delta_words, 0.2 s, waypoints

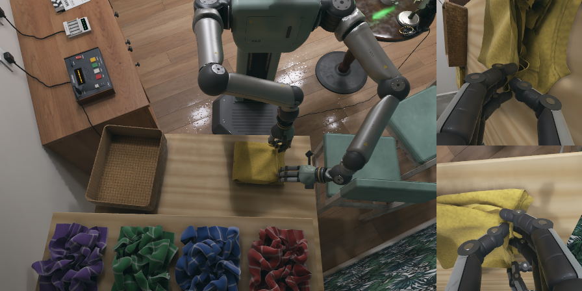R 227 1200 485, 0 98 -18, 100 0 -2, 0, tips 0 -7 145, 23 -4 145, 0 10 149, -23 1 147. L 232 1202 353, -81 57 16, 58 81 6, 0, tips 0 7 145, 23 2 145, 0 -9 149, -23 -1 145. Base. Camera 2008, -2 93 38, 100 3 0

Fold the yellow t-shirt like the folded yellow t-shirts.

R right 4 down 10 tipaway 0 open 1t500509496i500500500m500489496r500496498 L right 3 down 8 away 1 tipaway 0t500492496i500501499m500511495r500500500 B500499500
